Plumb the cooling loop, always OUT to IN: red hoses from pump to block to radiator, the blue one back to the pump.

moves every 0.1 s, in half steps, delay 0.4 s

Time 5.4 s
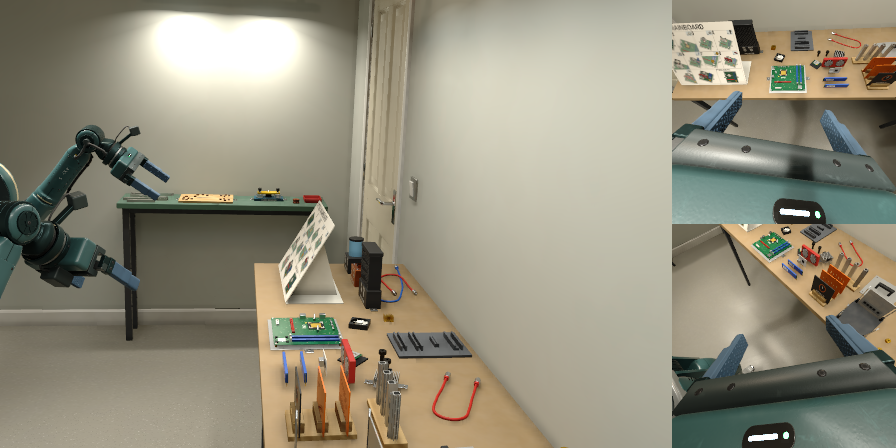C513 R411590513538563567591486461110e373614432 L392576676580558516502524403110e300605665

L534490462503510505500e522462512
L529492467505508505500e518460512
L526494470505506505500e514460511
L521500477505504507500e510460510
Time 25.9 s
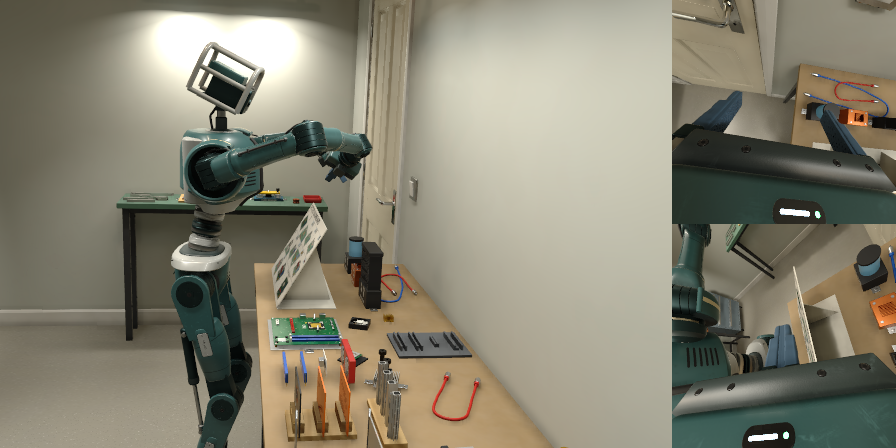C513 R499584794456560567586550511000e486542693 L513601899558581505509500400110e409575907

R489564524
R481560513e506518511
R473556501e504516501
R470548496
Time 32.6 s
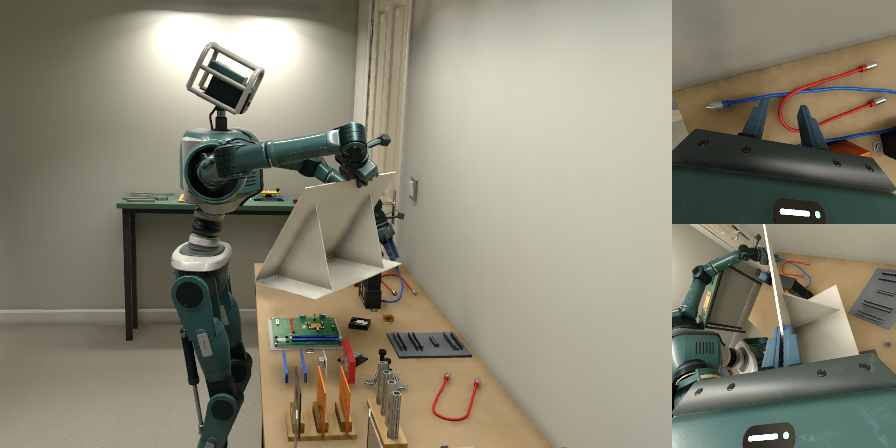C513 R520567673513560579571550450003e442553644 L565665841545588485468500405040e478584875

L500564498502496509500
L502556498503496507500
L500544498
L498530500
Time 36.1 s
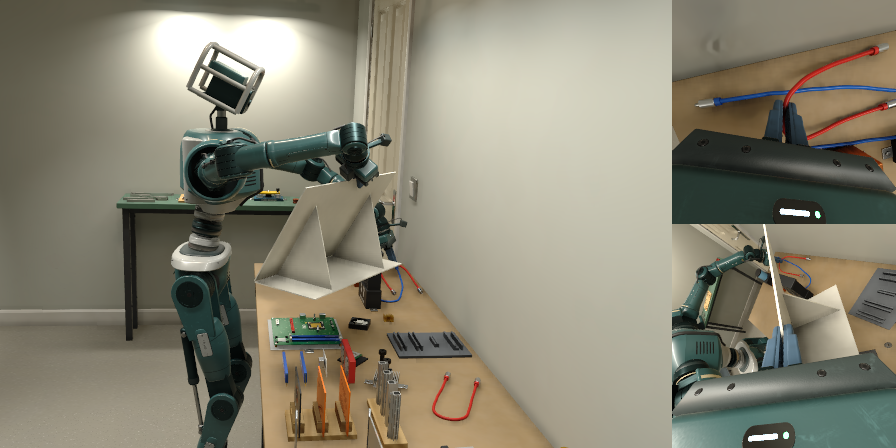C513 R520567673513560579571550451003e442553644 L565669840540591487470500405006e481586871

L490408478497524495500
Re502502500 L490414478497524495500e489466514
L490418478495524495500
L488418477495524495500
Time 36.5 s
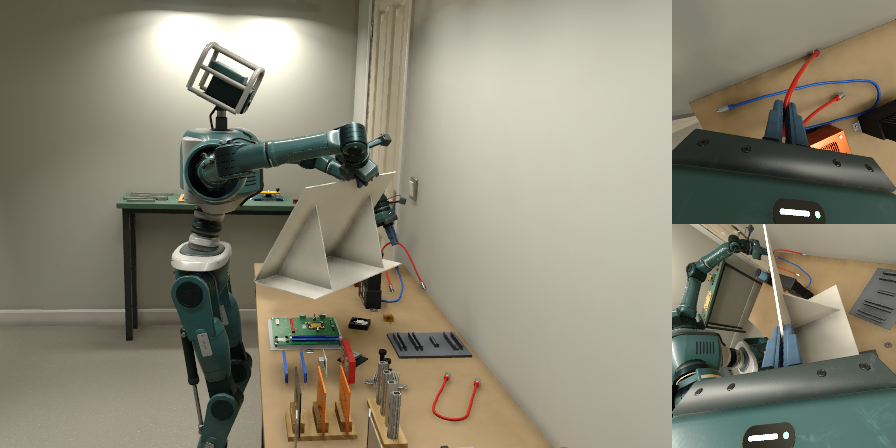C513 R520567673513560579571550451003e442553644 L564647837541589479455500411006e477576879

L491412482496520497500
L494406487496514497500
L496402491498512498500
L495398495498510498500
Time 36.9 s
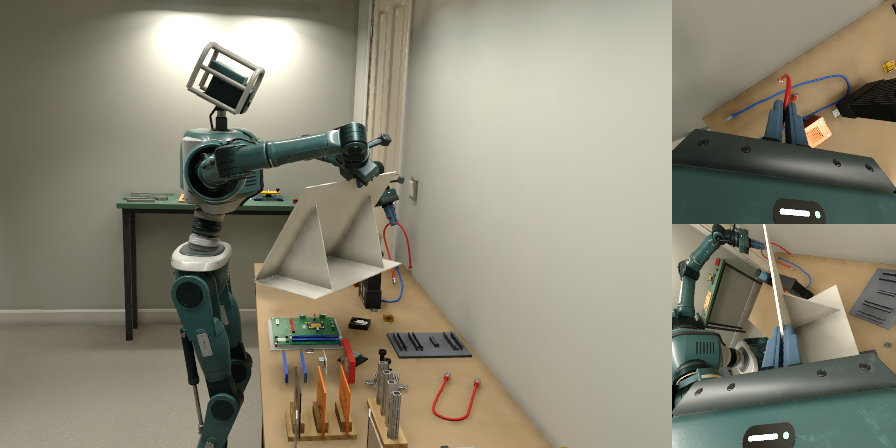C513 R520567673513560579571550451003e442553644 L562628832540587470439500420006e474569882

L497396495498508500500
L497398495498510500500e502460488
L488418486496518497500e500468492
L480442476495522495500
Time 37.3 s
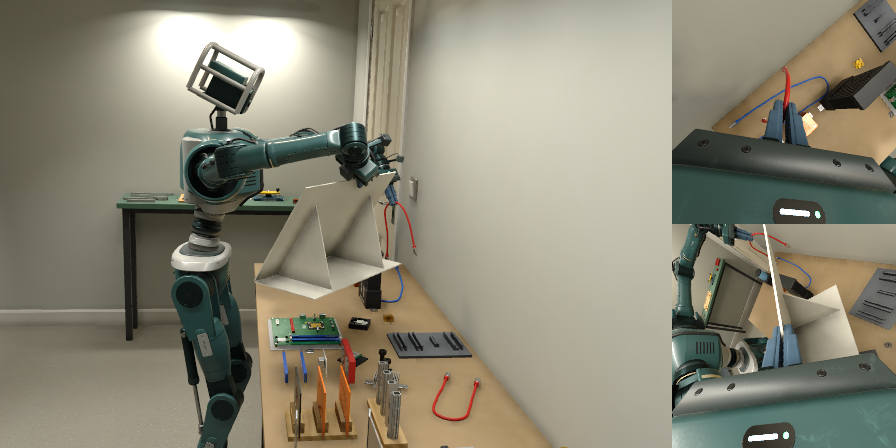C513 R520567673513560579571550450003e442553644 L560607829538585463430500429006e473563883

L485470483496516497500
hold
hold
hold
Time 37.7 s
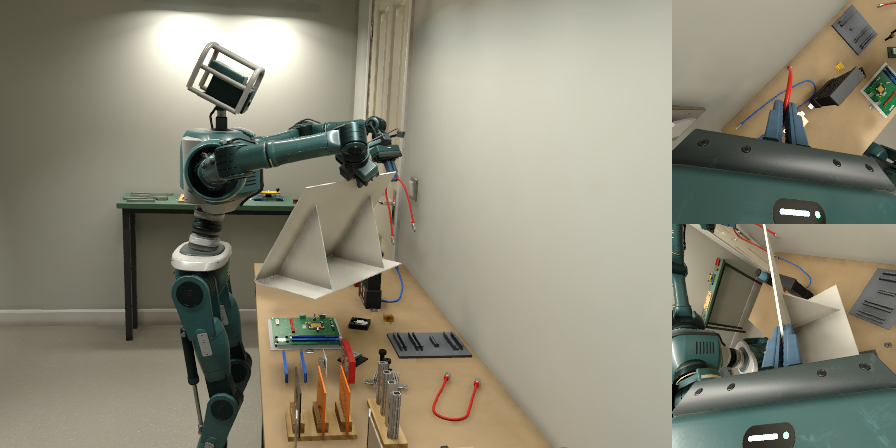C513 R520567673513560579571550451003e442553644 L558586827535584458424500435006e473555881

L500500500
hold
hold
hold
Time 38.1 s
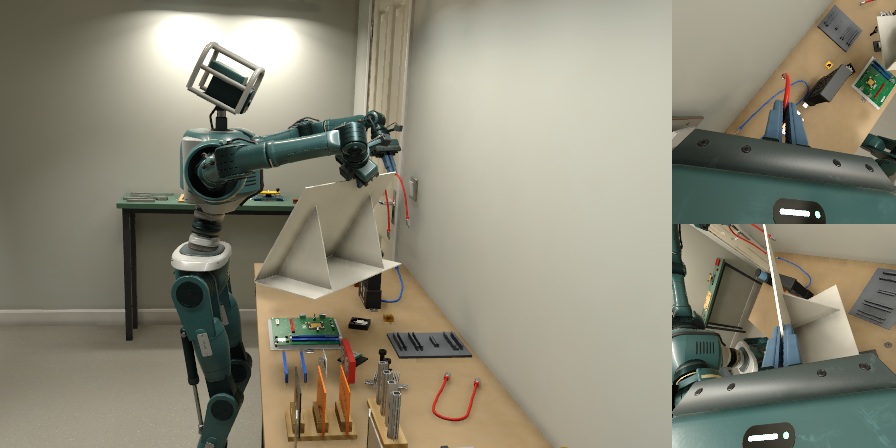C513 R520567673513560579571550450003e442553644 L556583825533583455419500441006e473555881

hold
hold
hold
hold
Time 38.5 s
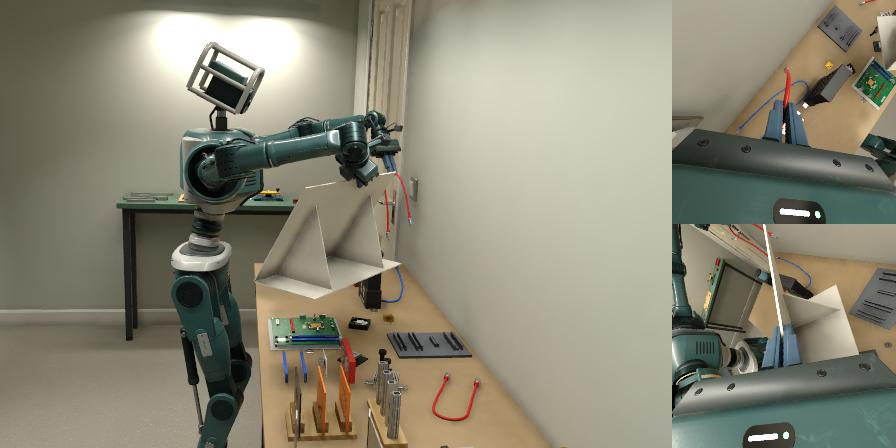C513 R520567673513560579571550450003e442553644 L556583825533583455419500441006e473555881

hold
hold
hold
hold
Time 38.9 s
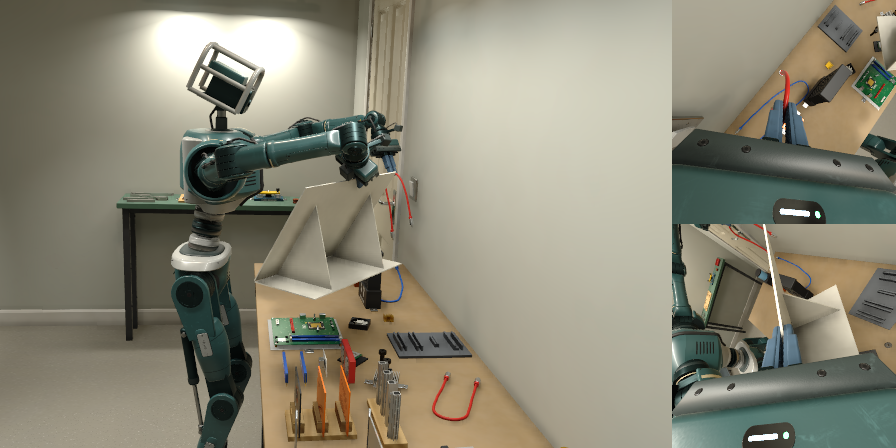C513 R520567673513560579571550450003e442553644 L556583825533583455419500441006e473555881

hold
hold
hold
hold
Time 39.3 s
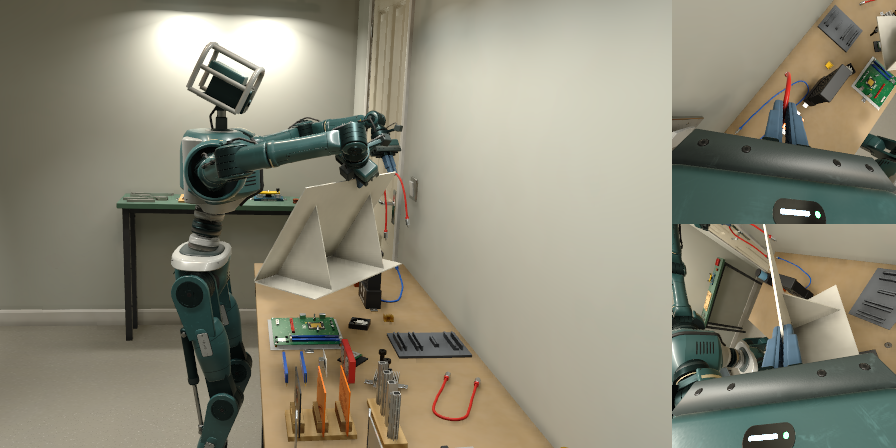C513 R520567673513560579571550450003e442553644 L556583825533583455419500441006e473555881

hold
hold
hold
hold
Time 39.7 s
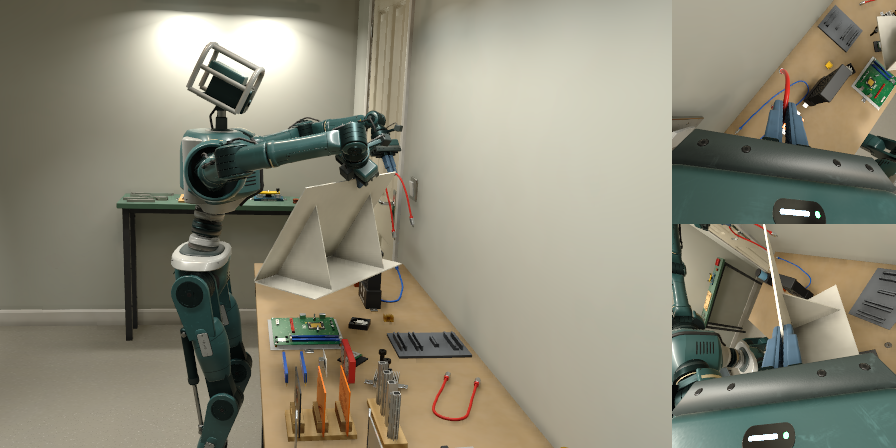C513 R520567673513560579571550450003e442553644 L556583825533583455419500441006e473555881

hold
hold
hold
hold
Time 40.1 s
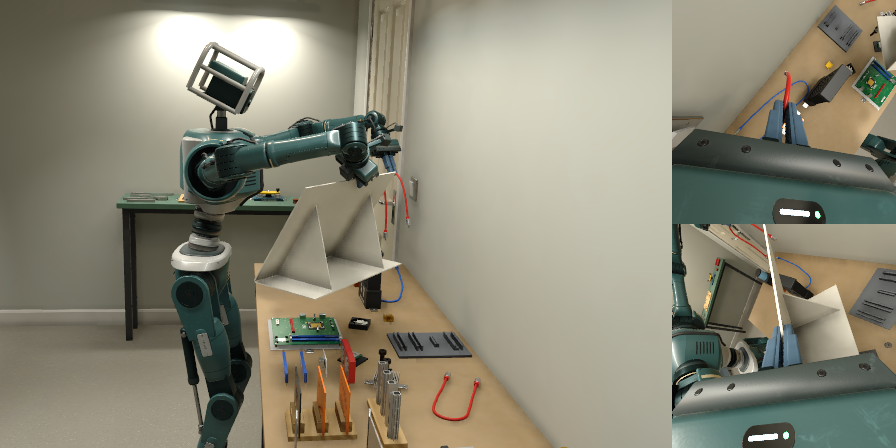C513 R520567673513560579571550450003e442553644 L556583825533583455419500441006e473555881

hold
hold
hold
hold
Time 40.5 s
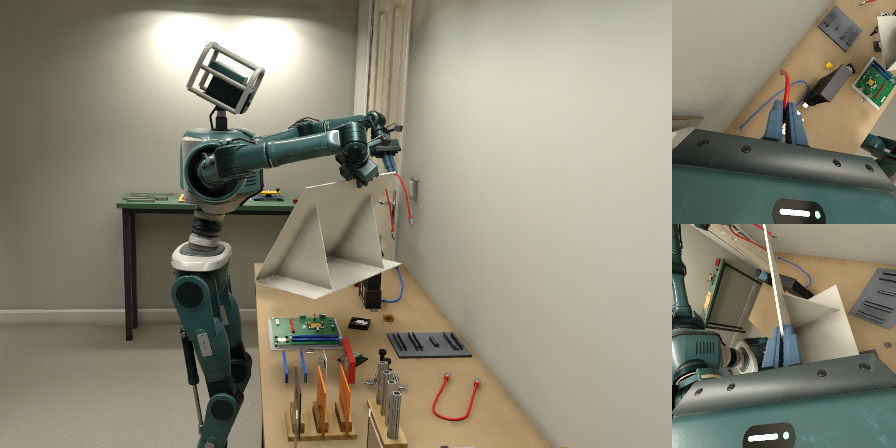C513 R520567673513560579571550450003e442553644 L556583825533583455419500441006e473555881

hold
hold
hold
hold
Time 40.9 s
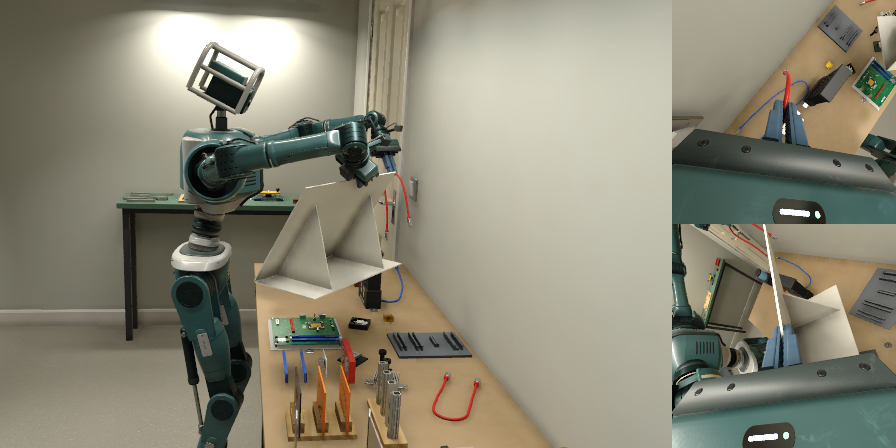C513 R520567673513560579571550450003e442553644 L556583825533583455419500441006e473555881

hold
hold
hold
hold
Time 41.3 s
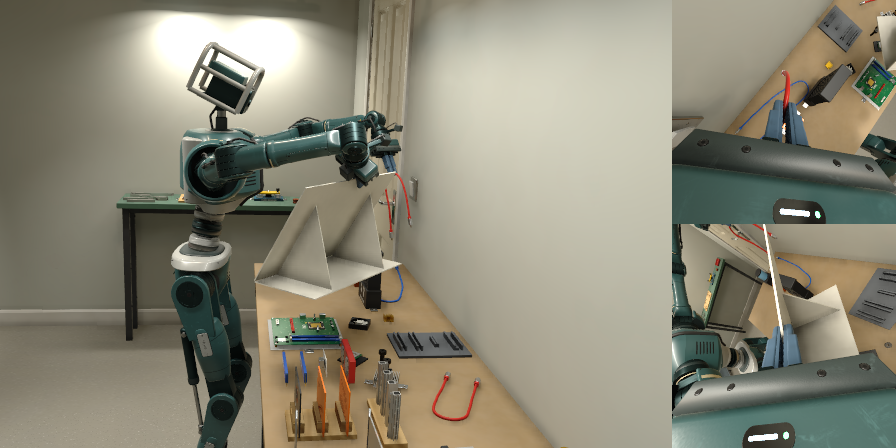C513 R520567673513560579571550450003e442553644 L556583825533583455419500441006e473555881

hold
hold
hold
hold
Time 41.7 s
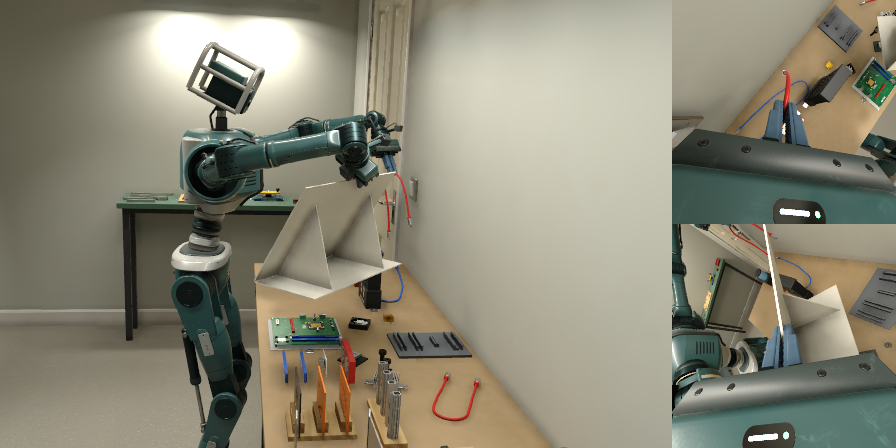C513 R520567673513560579571550450003e442553644 L556583825533583455419500441006e473555881

B498499502
B491494511
B479487526
B467478541
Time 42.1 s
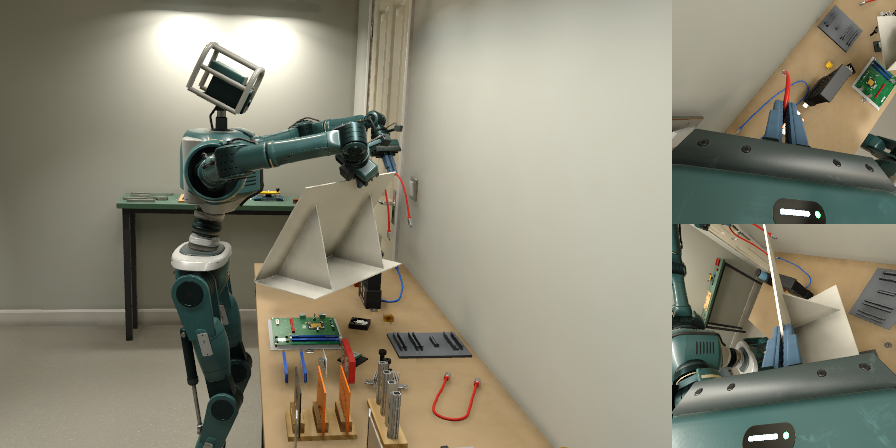C513 R520567673513560579571550450003e442553644 L556583825533583455419500441006e473555881

B458472552
B453468558
B453468559
B457470554
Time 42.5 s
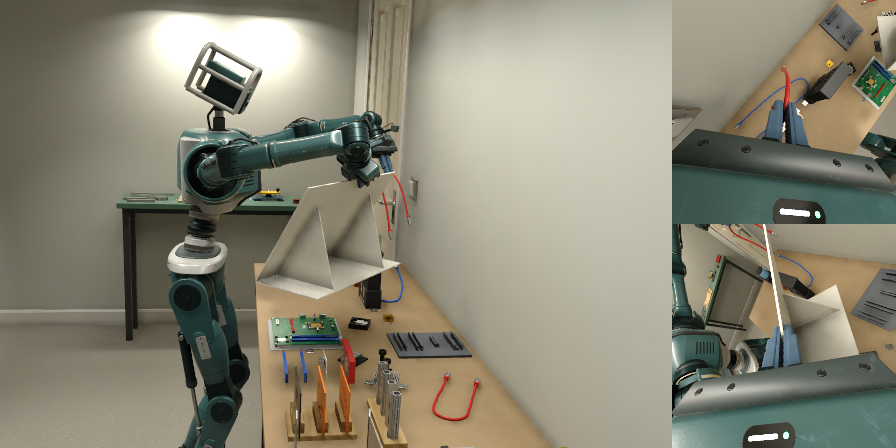C513 R521568675509560579573550453003e443553643 L551583828534583456421500438006e465555881

B464476545
B475484531
B488492516
hold
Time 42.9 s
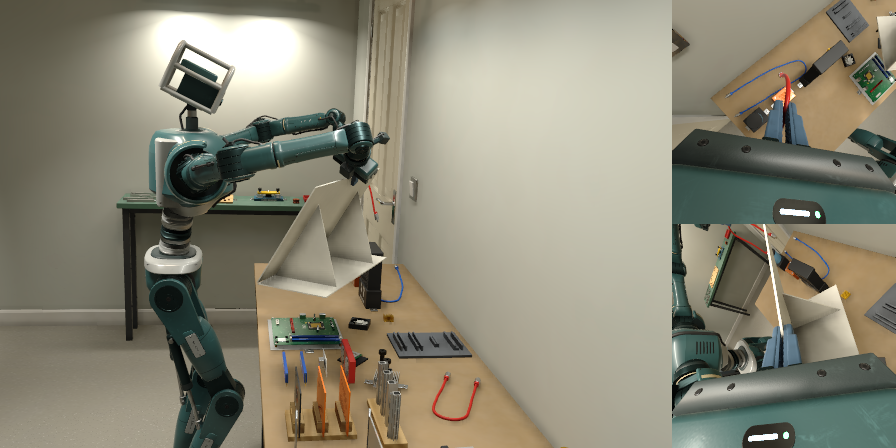C513 R516567682496560580580550466003e445553637 L520583837542583462433500426006e427555876

hold
hold
hold
hold
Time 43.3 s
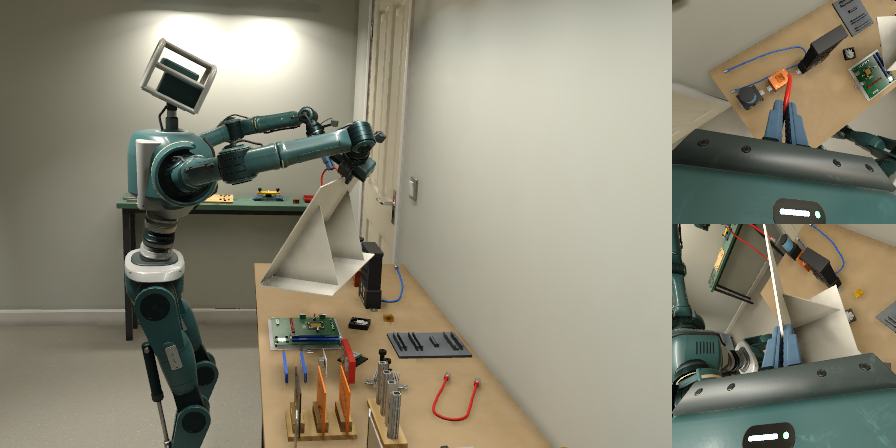C513 R512567685488560579583550474003e447553634 L501582840546583467441500419006e405555869

hold
hold
hold
hold
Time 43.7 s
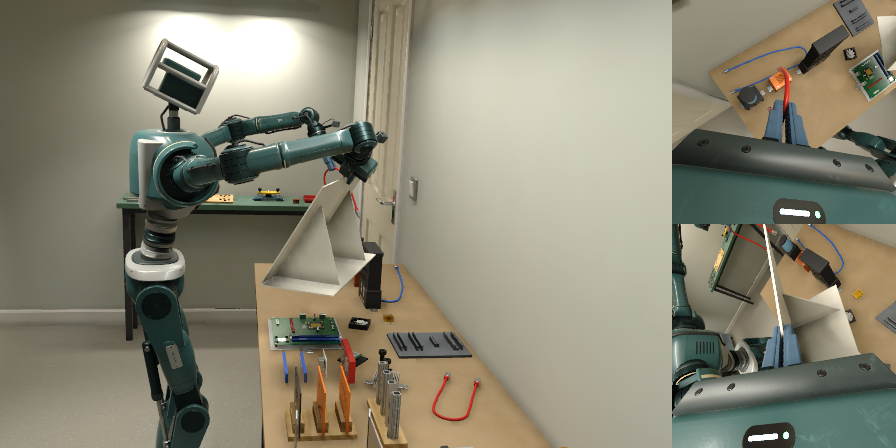C513 R513567685488560579583550474003e447553634 L502583841545583467441500420006e406555870

L484540501
L469582504500502500500
L464600507498504500500
L465598504
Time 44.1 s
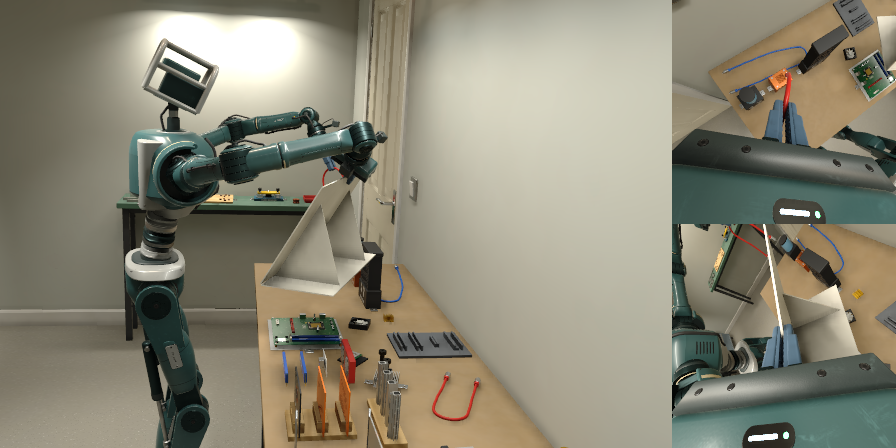C513 R513567685488560579583550474003e447553634 L502583841545583467441500420006e406555869

L468596498500502500500
L470590496500502500500
L475586493500502500500e480522508
L477582492e487518506
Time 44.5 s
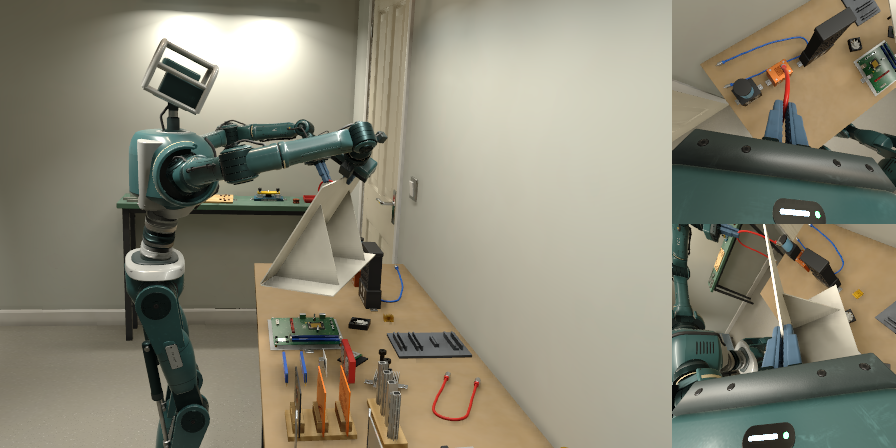C513 R513567685488560579583550474003e447553634 L497597841545583466440500420006e400561874

L478580488502500502500e493524505
L475580483e496526501
L464580475502500502500
L451580468502500502500
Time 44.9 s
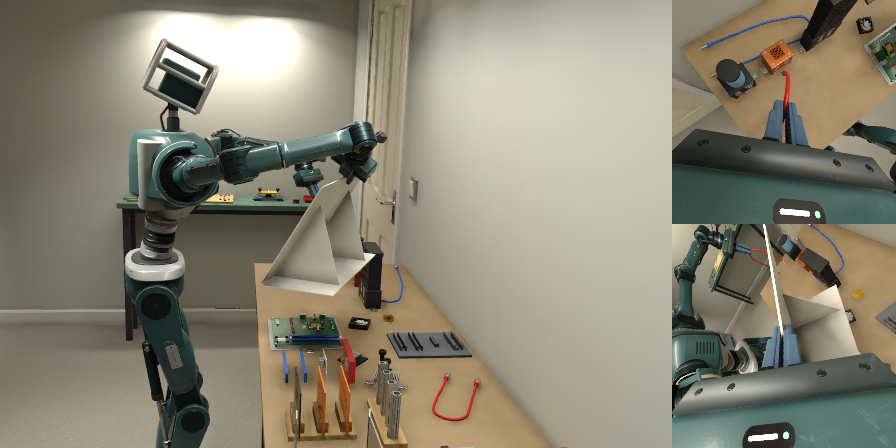C513 R513567685488560579583550474003e447553634 L491617840544583466438500421006e394568877

L444578463502500502500
L440576460502500502500
L440574460502500502500
L440574460501500504500
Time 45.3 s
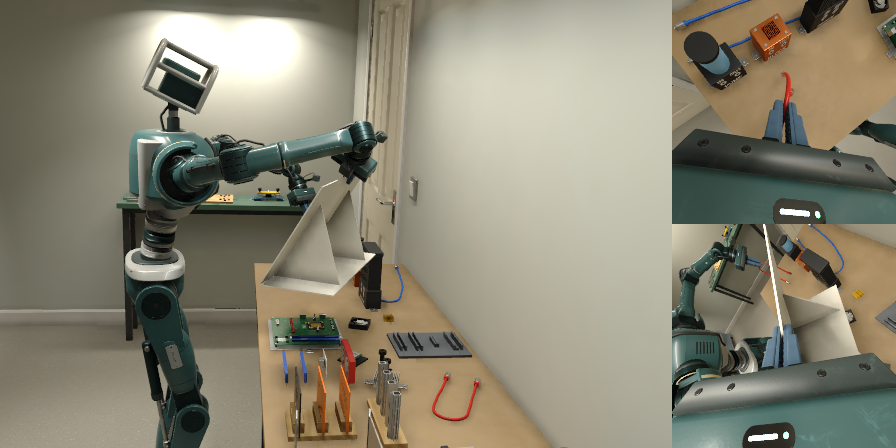C513 R513567685488560579583550474003e447553634 L485635837543584467438500421006e392573877

L440576460501500504500
L440576460504500503500
L446572463e503528494
L453566469502500502500e503532493
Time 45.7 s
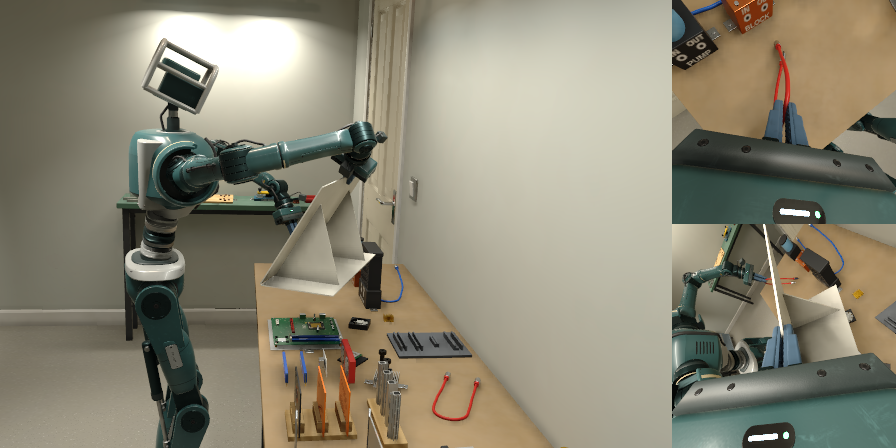C513 R513567685488560579583550474003e447553634 L473652828541585468438500421006e388578878

L460562474e500536492
L469556480500500500524e500534492
L484534489e501522494
hold
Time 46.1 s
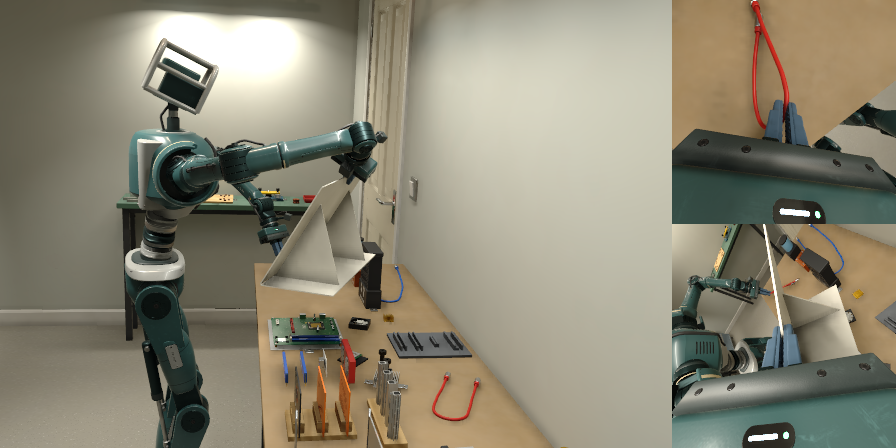C513 R513567685488560579583550474003e447553634 L460668820539587469438500421006e388585877

hold
hold
hold
L502492502500500500510
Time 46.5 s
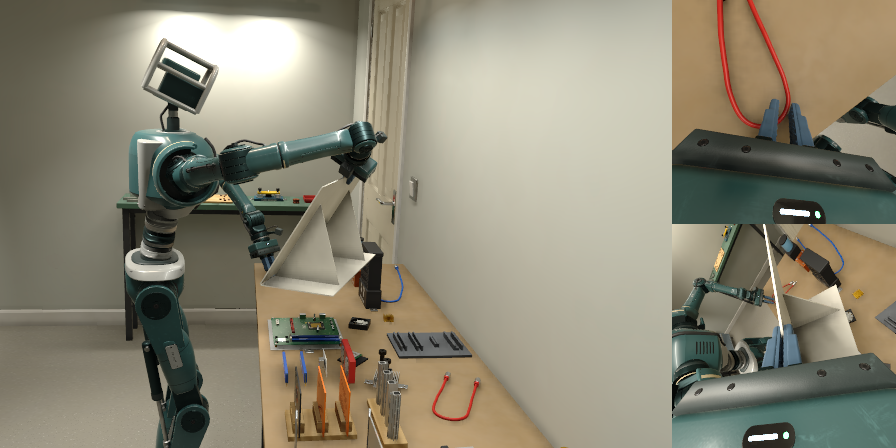C513 R513568685488560579583550474003e447553634 L454680815539587470438500422020e388592876

L505458505
L509426506500498500500
L518434512500486500500
L527464517500474498500
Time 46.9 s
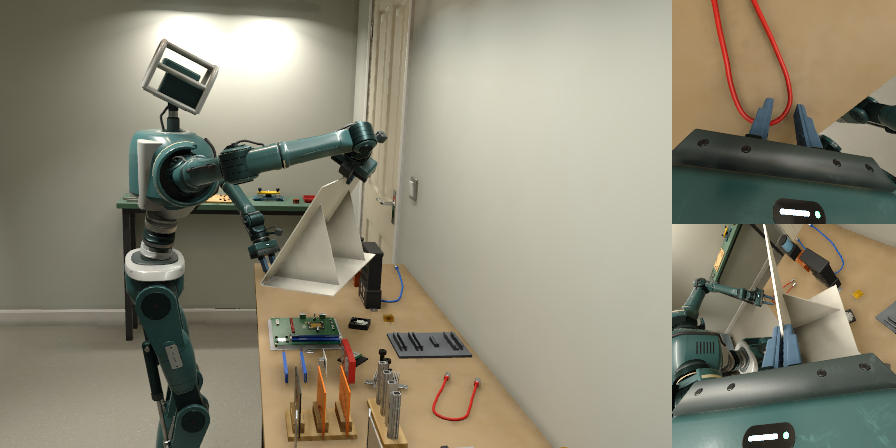C513 R513567685488560579583550474003e447553634 L454680815539587470438500421031e388592876

L531488520498468498500
L531496520498466498500
L532498522501466496500
L534500523501466496500e514514492
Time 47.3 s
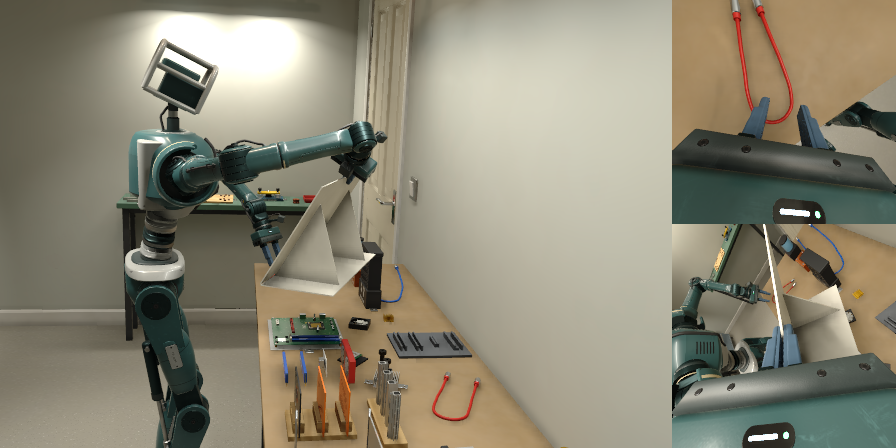C513 R513567685488560579583550474003e447553634 L457667817541587473444500417040e385586878

L538500525501464496500e516512493
L538500527501464496500e518514491
L536502525499464496500
L536502525499464496500
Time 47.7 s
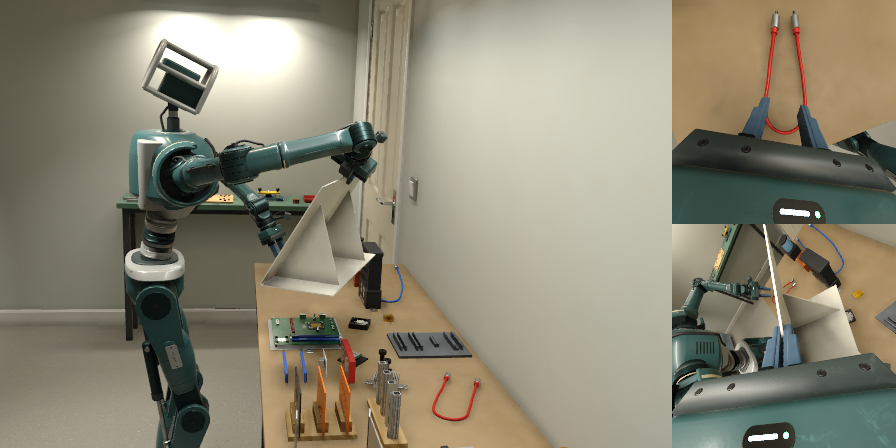C513 R513567685488560579583550474003e447553634 L464666822549586484467501406040e386589877

L534500525500466498500
L536500527500466498500
L536500527501464496500
L534502527501464496500
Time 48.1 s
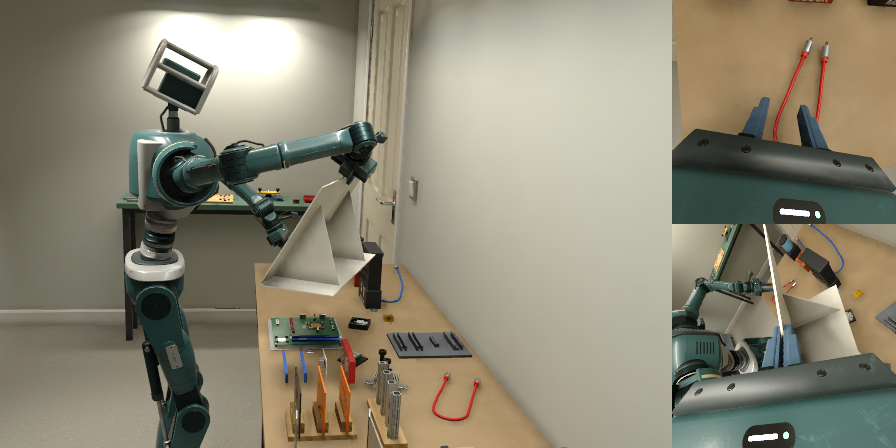C513 R513568685488560579583550474003e447553634 L472667828554584497493501400040e390592875

L534500527499464496500
L532500524498468498500e530508483
L520500514500480498500
hold
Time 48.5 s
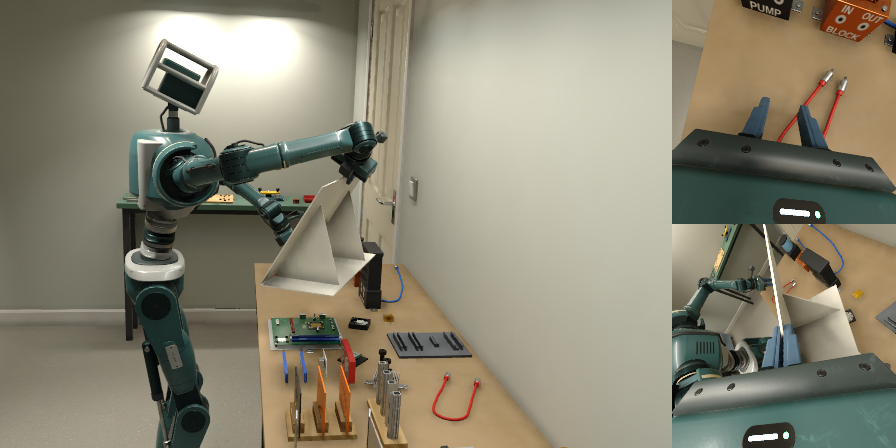C513 R513567685488560579583550474003e447553634 L479666834555583512520501402040e394596872

hold
hold
L507502487500516500495
L515504474500532500500
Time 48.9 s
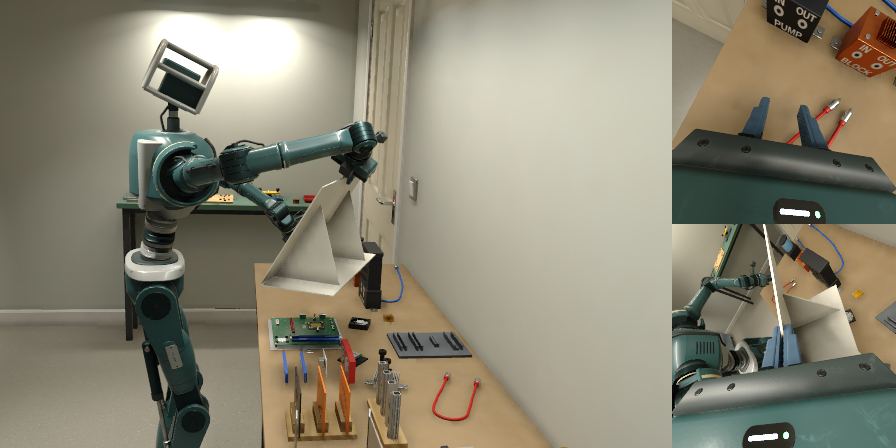C513 R513567685488560579583550474003e447553634 L485667838553582522538500408040e400598869

L518504469500538500500
L518504469500538500500
L518504467500536500500
L518504469500536500495
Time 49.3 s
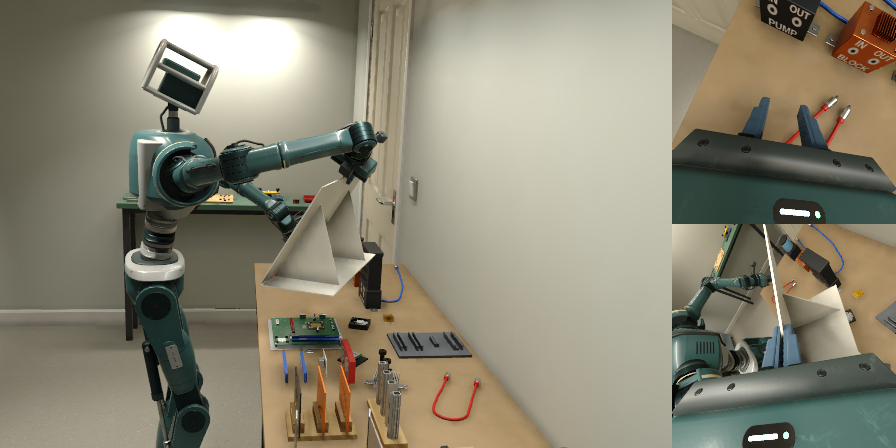C513 R513567685488560579583550474003e447553634 L486667836555582518531500405040e400598869

L516504468498538500500e517482497
L516504468498536500500
L516506468500536500500
L514506470500534500500
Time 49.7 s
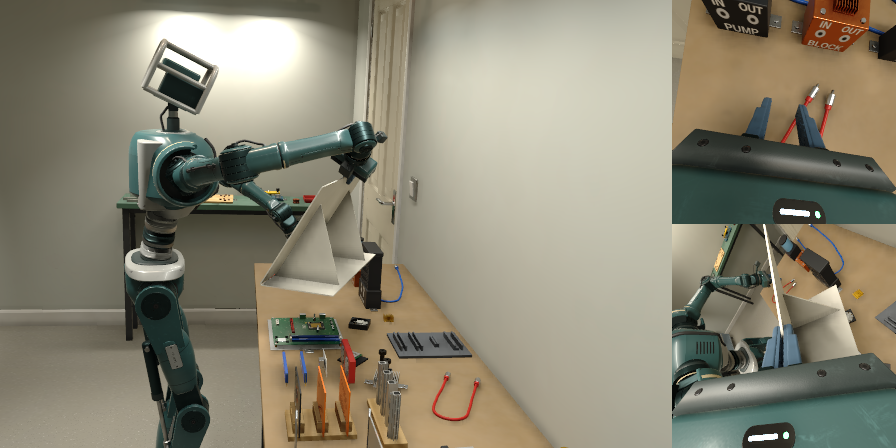C513 R513567685488560579583550474003e447553634 L490668829557582502503501400031e401597869

L509500483500522500500
L501500494500508500497
L498500498500500500497
L500500500
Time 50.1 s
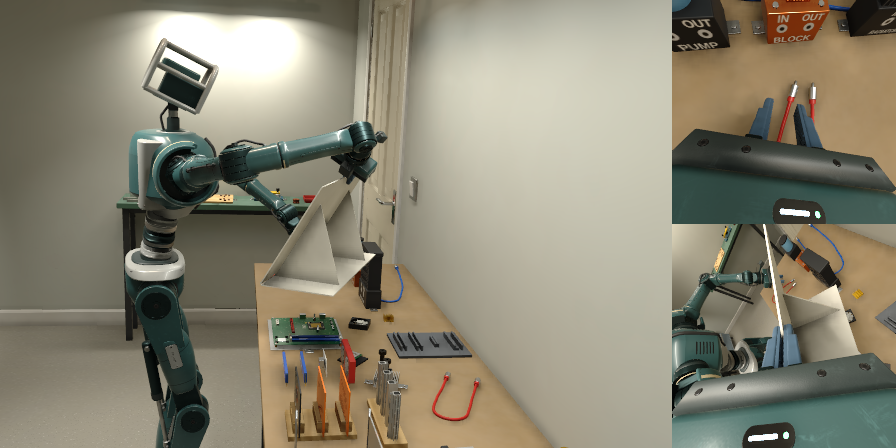C513 R513567685488560579583550474003e447553634 L494669822555582486476500403030e406594867

hold
hold
hold
L511518494
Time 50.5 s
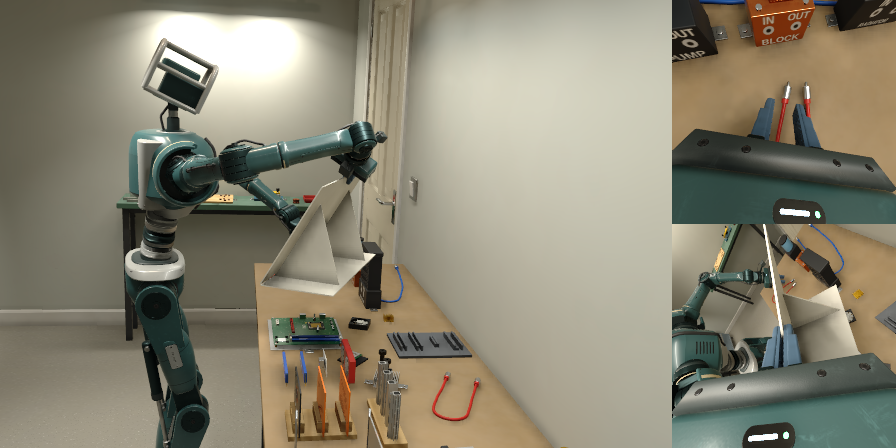C513 R513567685488560579583550474003e447553634 L494669820554582483470500405027e407593867

L525538486498502498500
L530548483
L527542487
L516532491
L507524497
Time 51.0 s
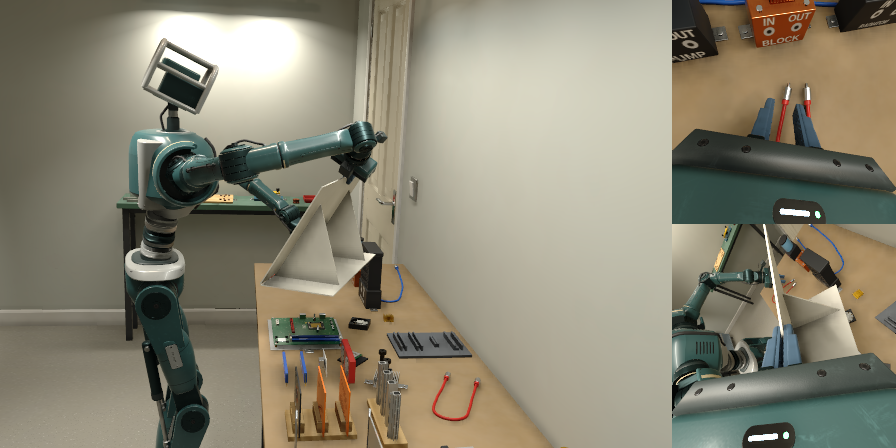C513 R513567685488560579583550474003e447553634 L495670820555582483470500405027e408594865

L502512500
hold
hold
L500504500500500500473
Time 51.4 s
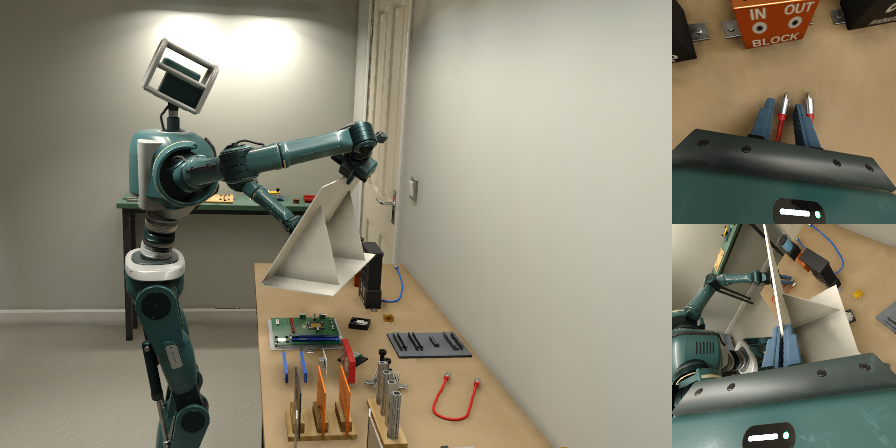C513 R513567685488560579583550474003e447553634 L501680817555582482469500405027e414600859

hold
hold
hold
hold
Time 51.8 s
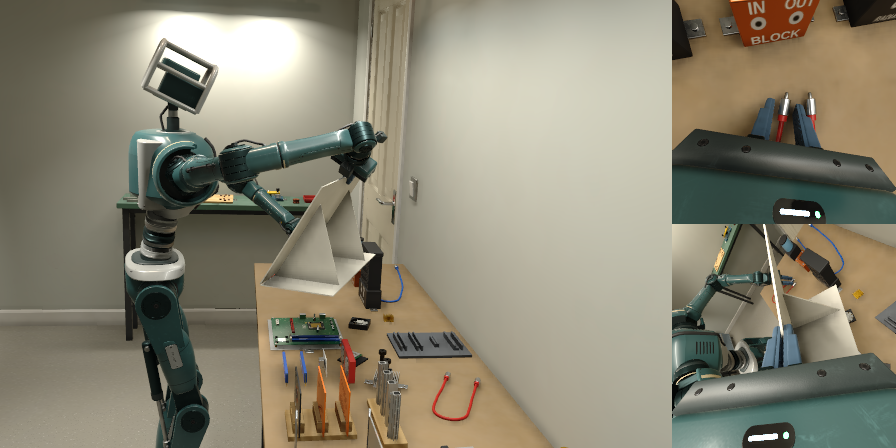C513 R513567685488560579583550474003e447553634 L501681817555581482469500405027e414600859

hold
L500500502500498502500e504492501
L505480517500492502500e500482508
L513460539500484502500e495476515
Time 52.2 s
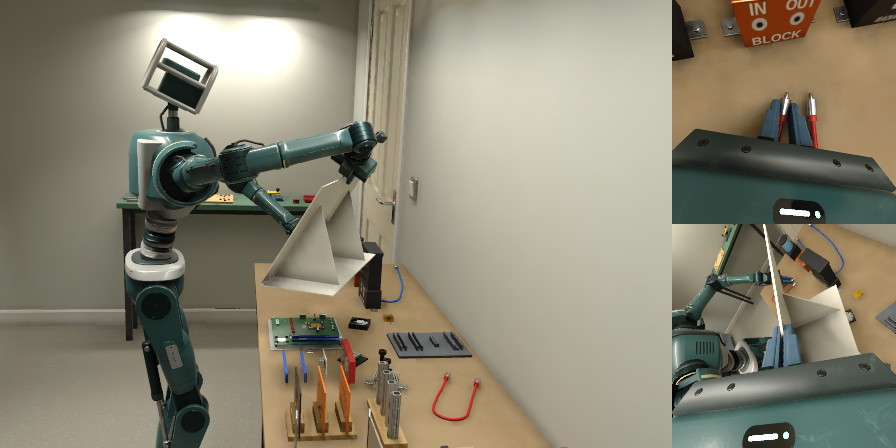C513 R513567685488560579583550474003e447553634 L501681817556581482469500405013e414600859

L521464561500476500500e495482513
L525482574500468500500
L529492583500464500500
L529494585502464500500
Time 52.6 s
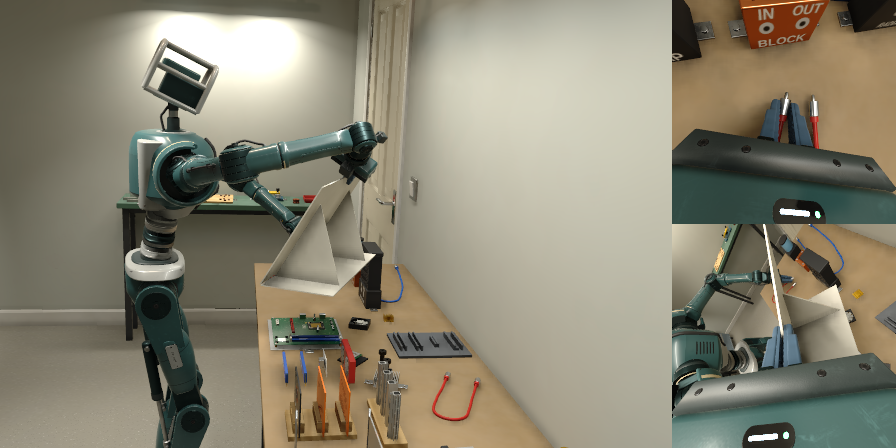C513 R513567685488560579583550474003e447553634 L502678820555582485473500404013e414599859

L527496584502464500500
L524494576500466500500
L513496547500478500500
hold
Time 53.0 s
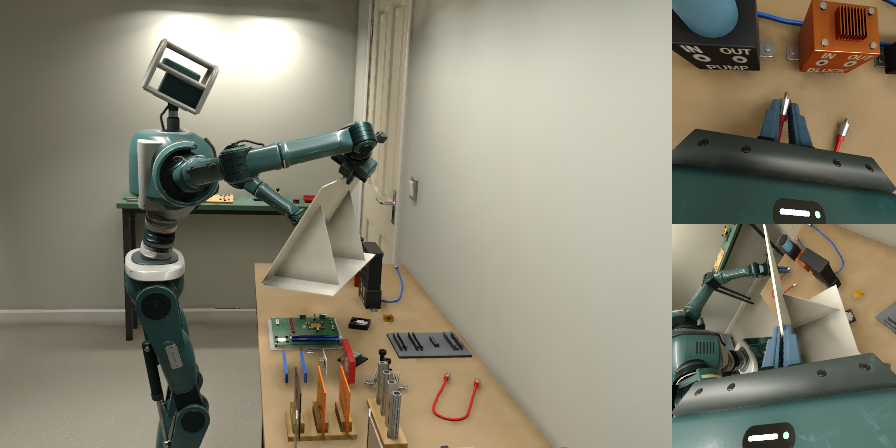C513 R513567685488560579583550474003e447553634 L507674836557582498497500400013e413597861

L500500500
hold
L502500500
L508500500
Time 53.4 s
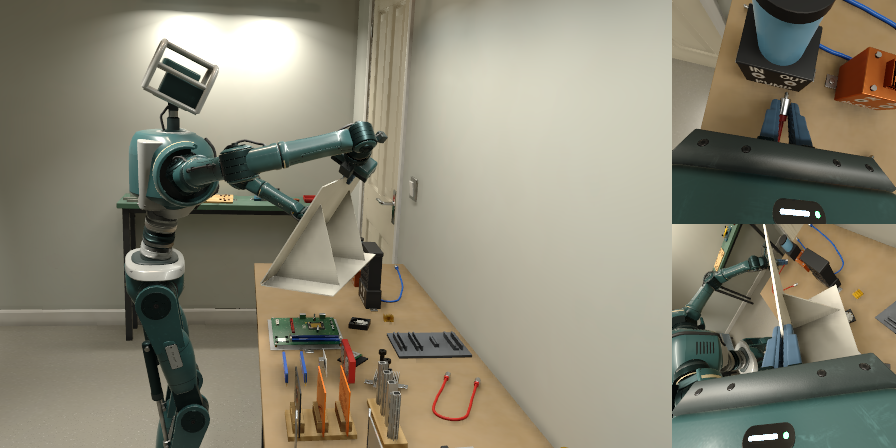C513 R513567685488560579583550474003e447553634 L511673849556582509517500401013e414597860

L517500497
L518500499
L516500501
L514498503500500498500
L516498503501500496500
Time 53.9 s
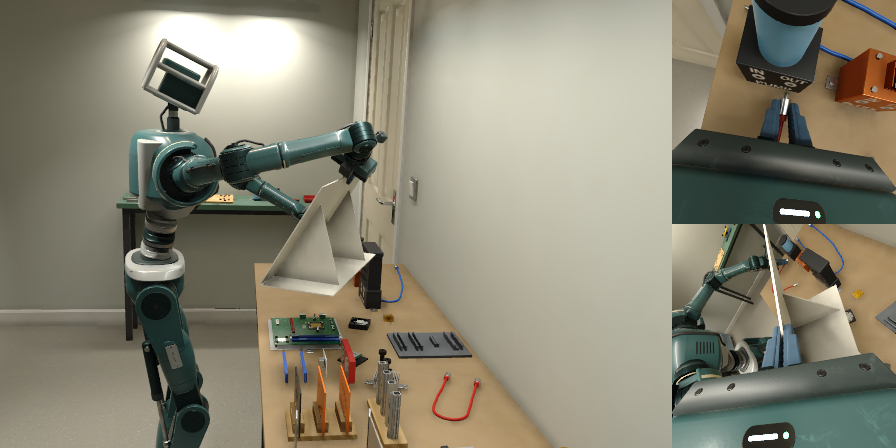C513 R513567685488560579583550474003e447553634 L512673849557582509516500401013e415597859

L520496504
L522496504505500495500
L524496504517500497500
L526494505525500497500
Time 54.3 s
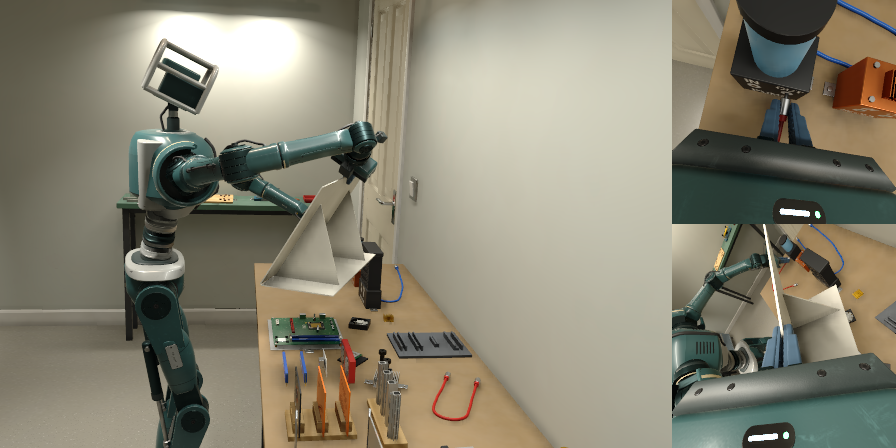C513 R513567685488560579583550474003e447553634 L515674849556582509516500401013e417598857

L526494505505500495500
L524494504479502492500
L524494504466502487500
L522492504468498488500e493500507
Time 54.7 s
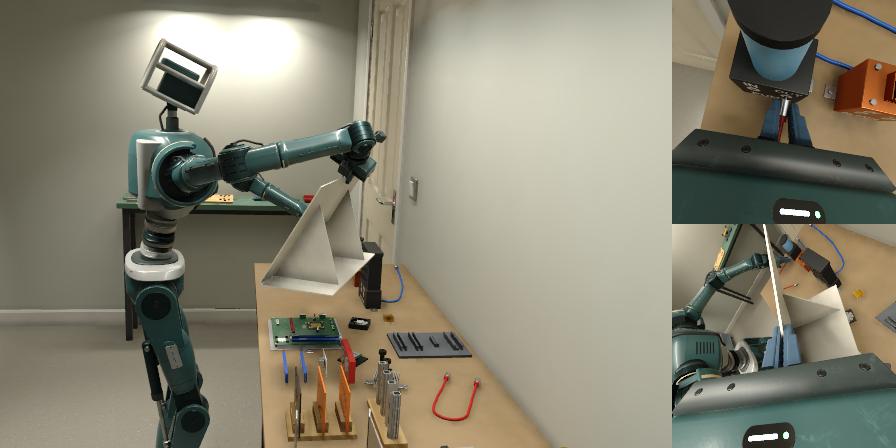C513 R512567685489560579583550474003e447553634 L516674849556582514516505402013e419598855

L522494504493498493500
L522494504523498496500
L522494504537500499500
L520494504535502500500
